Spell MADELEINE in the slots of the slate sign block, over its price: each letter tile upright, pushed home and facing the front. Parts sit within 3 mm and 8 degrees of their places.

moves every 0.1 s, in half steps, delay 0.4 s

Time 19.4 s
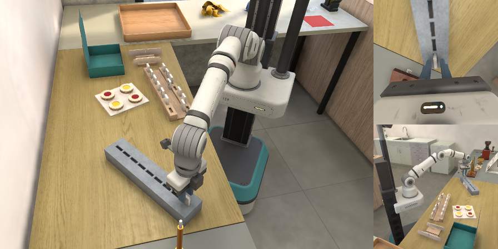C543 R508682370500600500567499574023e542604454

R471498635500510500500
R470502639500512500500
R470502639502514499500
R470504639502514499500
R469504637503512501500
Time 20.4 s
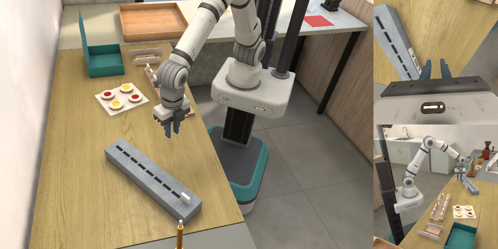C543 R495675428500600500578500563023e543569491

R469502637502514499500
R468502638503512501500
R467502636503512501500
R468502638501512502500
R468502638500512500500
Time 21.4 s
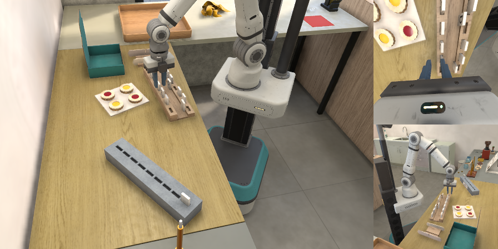C543 R480676500500600499590500544023e547557524

R484530551
R491530526
R497522509500500500500
R498514501
R498508501
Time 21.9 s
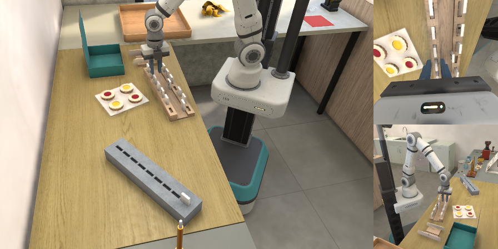C543 R474680526500600500592500539023e543557532

hold
hold
hold
R497510499500502500500
R496520499
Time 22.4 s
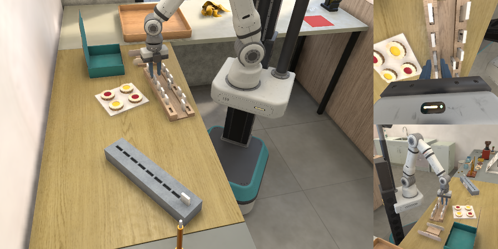C543 R473684528500600500592500539023e539559533

R496530501
R498530501
R500524500
R500514500
R502506499
R500502500
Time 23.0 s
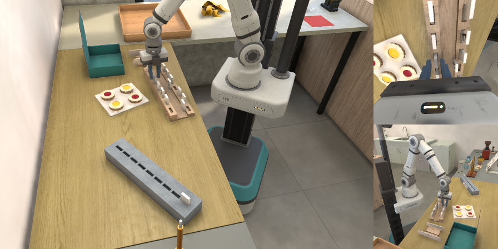C543 R473689528500600500592500538023e536560533

R500500500
R500500500502500499477
hold
R500500500500500500500
hold
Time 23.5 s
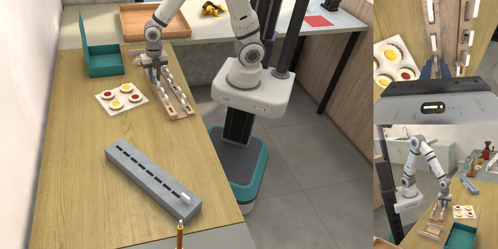C543 R473692528500600500592500538023e533562533

hold
hold
hold
hold
R500484500
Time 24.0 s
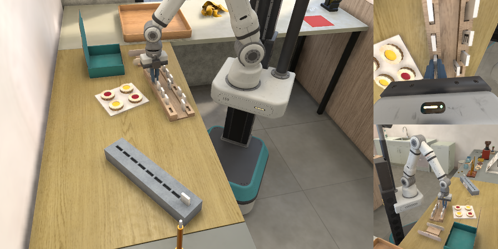C543 R473692528500600500592500538007e533562533

R500466500
R499438498
R502420493500502500500
R506412471500508500500
R512422444500518500500
R517450407500536500500
R523478380499556498500
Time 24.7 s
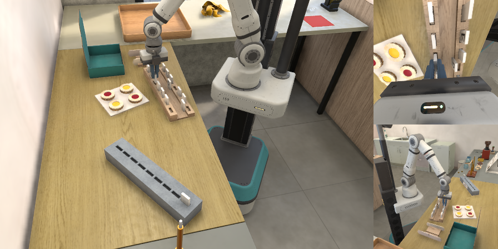C543 R473685528500600500592500538007e538560533

R525494364499570498500
R526500362500578500500
R528504361500580500500
R527504359498582501500
R526504360498582501500
